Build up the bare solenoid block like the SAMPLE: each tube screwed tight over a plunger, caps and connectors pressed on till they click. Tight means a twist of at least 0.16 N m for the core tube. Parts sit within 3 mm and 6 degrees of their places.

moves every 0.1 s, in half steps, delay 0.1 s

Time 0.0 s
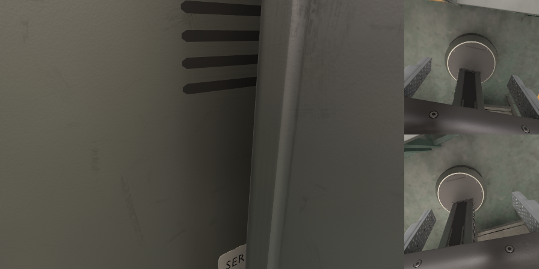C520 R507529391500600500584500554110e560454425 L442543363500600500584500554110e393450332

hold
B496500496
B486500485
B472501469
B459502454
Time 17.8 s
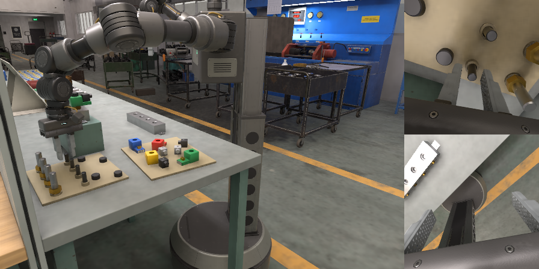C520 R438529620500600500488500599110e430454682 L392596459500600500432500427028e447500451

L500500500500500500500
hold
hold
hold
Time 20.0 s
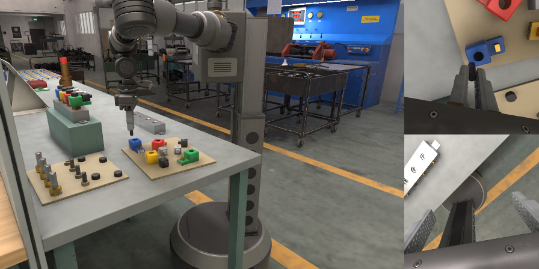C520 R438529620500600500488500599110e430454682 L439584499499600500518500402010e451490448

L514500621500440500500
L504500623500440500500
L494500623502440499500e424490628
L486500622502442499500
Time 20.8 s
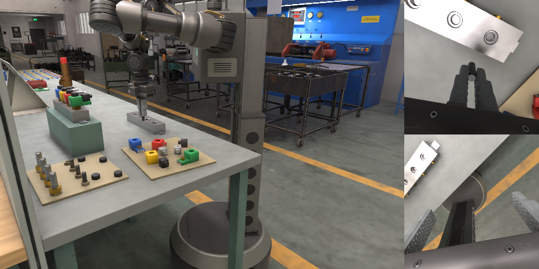C520 R438529620500600500488500599110e430454682 L437584546500600499582500443010e425489496

L457500612503452501500e486504605
L452498610503454501500
L451498604501458502500
L454500594500460500500
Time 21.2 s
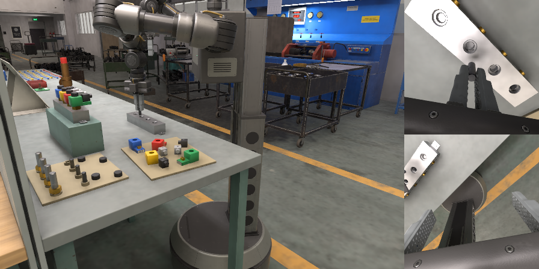C520 R438529620500600500488500599110e430454682 L428584568500600500596500473010e423490516

L464500571500466500500
L476500546501472502500
L489498520501482502500
hold
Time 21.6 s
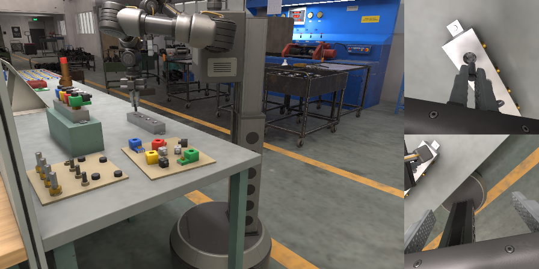C520 R437529621500600500488500599110e430454682 L422585581500600499600500493010e423492525

hold
L500500500
hold
L500508500
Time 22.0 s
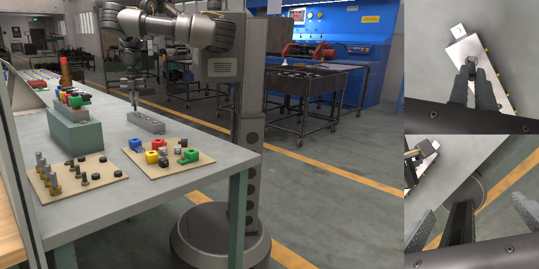C520 R438529620500600500488500599110e430454682 L421584582500600500600500497010e423492526

L500518496
L500526494
L499524496
L500520500
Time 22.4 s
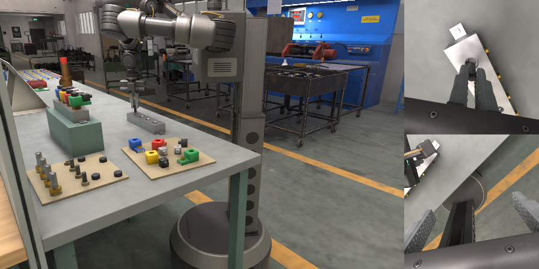C520 R438529620500600500488500599110e430454682 L421587581500600500600500496010e423494526

L501516502
L500514500
L500514500
L499512498
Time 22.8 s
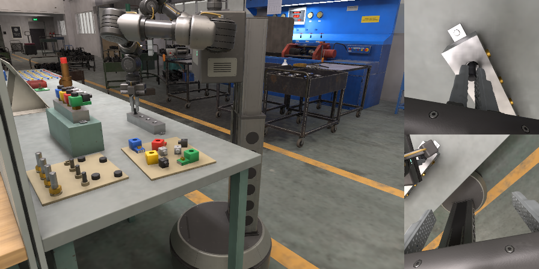C520 R438529621500600500488500599110e430454682 L421591581500600500600500496010e422497526

hold
L500500500
hold
hold
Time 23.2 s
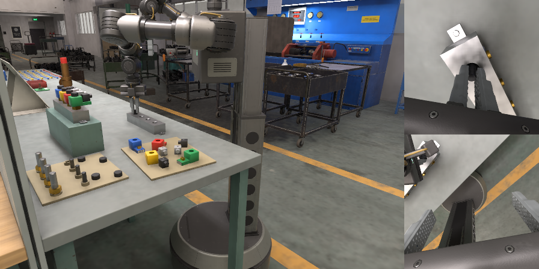C520 R438529620500600500488500599110e430454682 L421592581500600500600500496010e422498526

L500500500500500500511
hold
hold
hold
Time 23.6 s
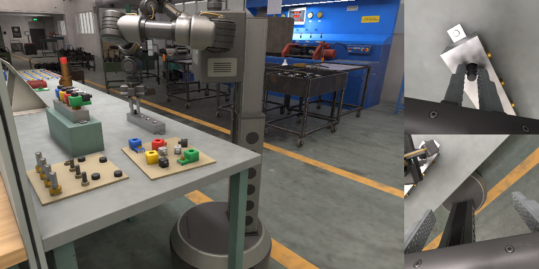C520 R438529620500600500488500599110e430454682 L421592581500600500600500496021e422498526

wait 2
L500492500
L500480500
L503468492500494500511
L510462483500482500500e502462478
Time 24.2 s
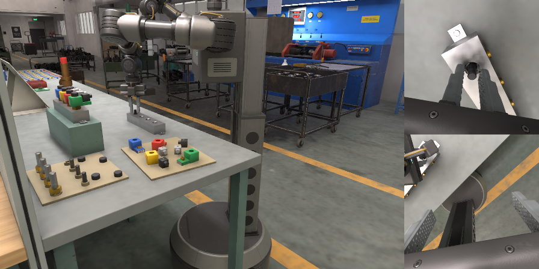C520 R438529620500600500488500599110e430454682 L421591581500600500600500496021e422497526

L520468459500470500500e503452464
L533482433500462500500e501464439
L543494409500458500500e500488420
L547500397500456500500e502498404
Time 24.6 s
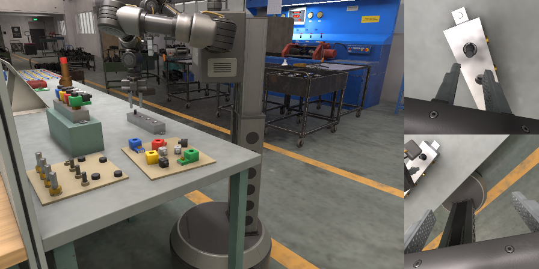C520 R438529621500600500488500599110e430454682 L425585574499600500599501514032e423490519

L545498391500458500500e508496397
L541498389499458498500
L539498387499458498500
L534498387499458498500
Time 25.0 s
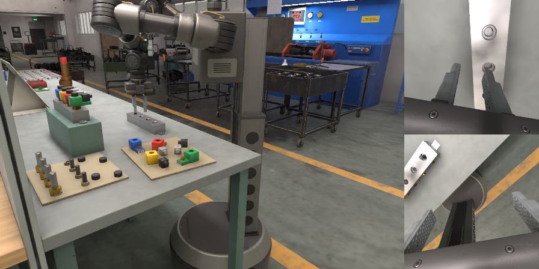C520 R438529620500600500488500599110e430454682 L433585553499600500591501542032e424489499

L528500383500458500500
L520500382500458500500e547494382
L512500381500458500500
L504498382499458498500
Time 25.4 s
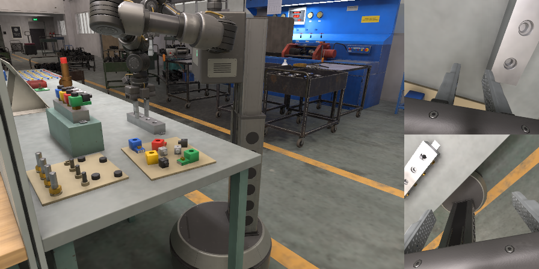C520 R438529620500600500488500599110e430454682 L439584531499600500575500566032e431490477

L497498380499458498500
L487496382500458500500
L477498384500458500500
L467498386498458501500
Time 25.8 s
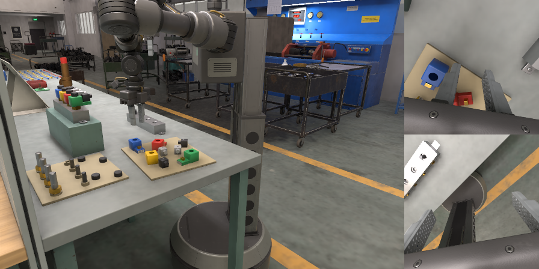C520 R438529620500600500488500599110e430454682 L438584505500600501550500587032e451491448

L456498391498458501500e569500442
L445496395498458501500e555500459
L435496403500458500500e537498474
L426498407500458500500
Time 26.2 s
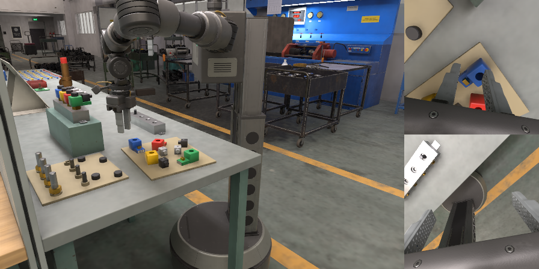C520 R438529620500600500488500599110e430454682 L429584483500600500524500597032e463491438

L420498414500458500500
L416498420498458501500
L408498427498458501500
L403498431498458501500
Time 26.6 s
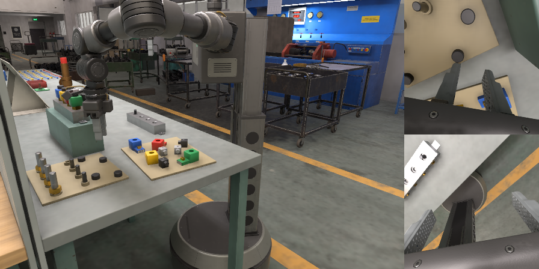C520 R438529620500600500488500599110e430454682 L415583468500600501498499600032e463492438

L399498437498458501500
L395498443498458501500e432506557
L396498449498458501500e423508572
L402498455498460501500
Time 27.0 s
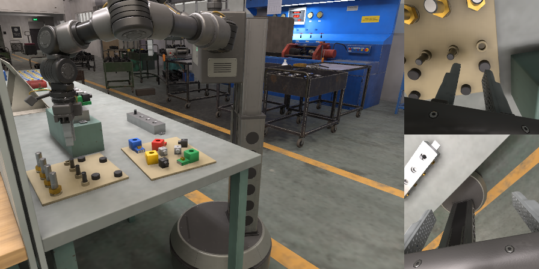C520 R438529620500600500488500599110e430454682 L396583455500600501470500595032e453493446

L417498466499460503500
L438498480499460503500
L461500490498466501500
hold
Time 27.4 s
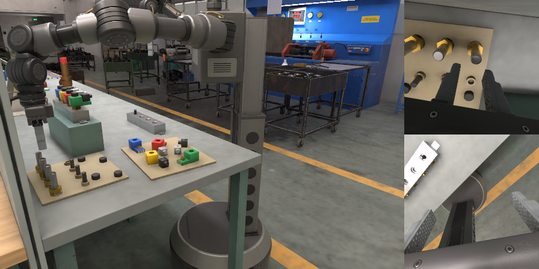C520 R437529620500600500488500599110e430454682 L380582447500600501445499583032e439498462

L494500500498494501500
hold
hold
L500512500
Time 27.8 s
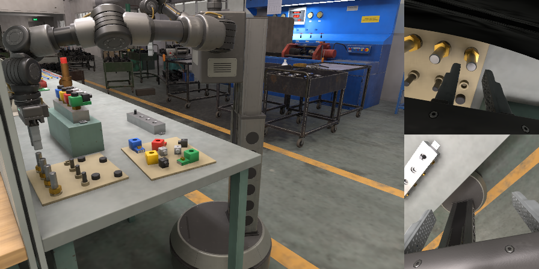C520 R438529620500600500488500599110e430454682 L378582447500600500438500578032e436500466

L500526500
L500548500
L500560500
L500554500
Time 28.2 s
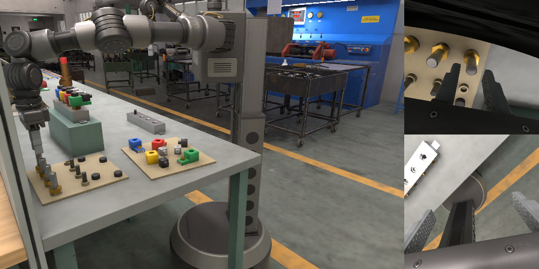C520 R438529620500600500488500599110e430454682 L378589447500600500438500578032e435505467

L499534498
L500514500
L500504500
hold
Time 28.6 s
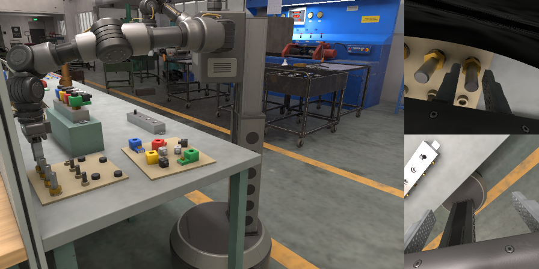C520 R438529620500600500488500599110e430454682 L378595447500600500438500578032e434509468

L500500500500500500467
hold
hold
hold
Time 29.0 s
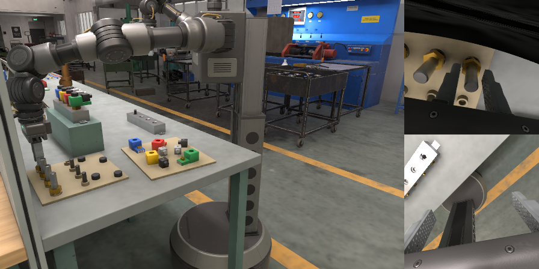C520 R438529620500600500488500599110e430454682 L378595447500600500438500578025e434509468

hold
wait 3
L500486500
L505474502
L519462505500508500500
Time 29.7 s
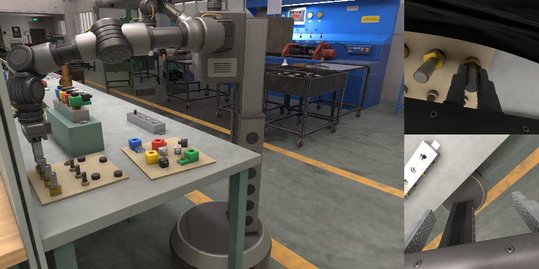C520 R438529620500600500488500599110e430454682 L378595447500600500438500579016e434508468

L539456512500518500500
L569456522502524499500e574440406
L591458533502524499500
L603468543502524499500
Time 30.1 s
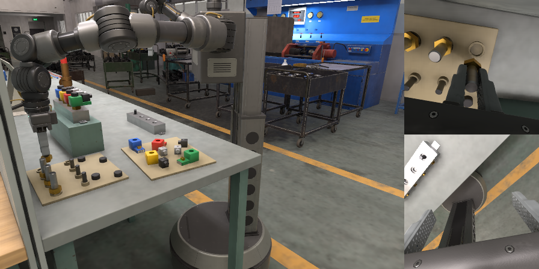C520 R437529620500600500488500599110e430454682 L387586450500600500448500585016e448497450

L604476551500524500500
L603486558502524499500e566472450
L600492566501526497500e554472463
L596496572501532497500e540482475
